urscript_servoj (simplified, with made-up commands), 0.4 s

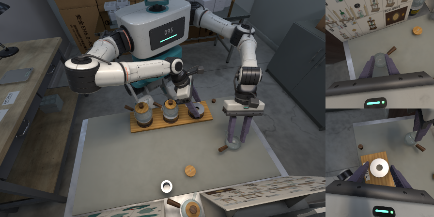R joints 110 37 -112 128 -107 55 56, 424 -48 72, 35 31 -88, 66 -75 0, 81. L joints 86 8 -84 64 -105 67 18, 641 -45 71, 37 -29 -88, -62 -78 0, 39. Torso joints 226. Base. Camera 692 -431 648, -51 34 -79, 61 79 -4
right: servoj([1.9148, 0.6529, -1.9528, 2.2280, -1.8665, 0.9557, 0.9698])
right: rq_move(93)
left: servoj([1.5005, 0.1417, -1.4652, 1.1140, -1.8263, 1.1614, 0.3221])
left: rq_move(177)
set_torso([0.226])
set_base([0.000, 0.000, 0.0000])

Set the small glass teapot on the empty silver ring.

right: servoj([1.9755, 0.7600, -1.9389, 2.2096, -1.7661, 0.9972, 0.8911])
left: servoj([1.5626, 0.1768, -1.4011, 1.1504, -1.7190, 1.2376, 0.1450])
left: rq_move(185)
set_base([0.000, 0.000, -0.0001])
